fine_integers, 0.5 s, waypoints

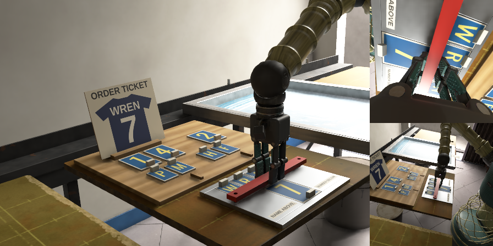R 588 -130 38, 0 -1 -100, 91 -42 0, 27. Base. Camera 412 830 471, 36 -88 -30, -93 -36 -5
58795,-12995,3822,26480,16834,-92,2733,0,0,0

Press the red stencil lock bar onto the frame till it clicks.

58790,-12970,2614,26548,16878,-25,0,14,0,0
